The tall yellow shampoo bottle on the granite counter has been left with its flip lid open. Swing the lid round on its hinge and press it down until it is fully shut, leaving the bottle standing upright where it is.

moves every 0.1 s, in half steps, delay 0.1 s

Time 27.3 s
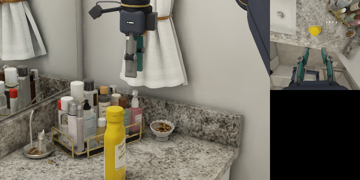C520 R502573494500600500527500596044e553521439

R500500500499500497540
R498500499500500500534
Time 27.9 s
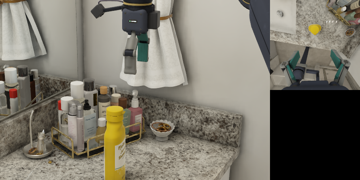C520 R503573494500600500527500596095e554521439

hold
hold
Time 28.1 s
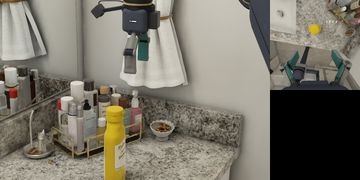C520 R503573494500600500527500596096e554521439

hold
hold
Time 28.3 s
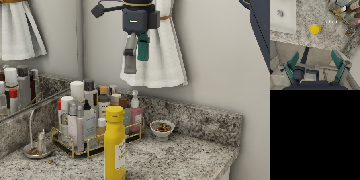C520 R503573494500600500527500596096e554521439

hold
hold
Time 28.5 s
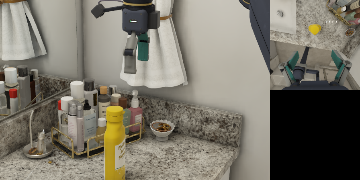C520 R503573494500600500527500596096e554521439

hold
hold
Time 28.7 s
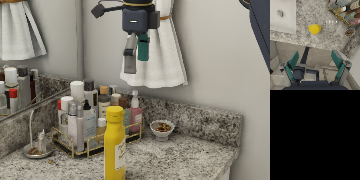C520 R503573494500600500527500596096e554521439

done
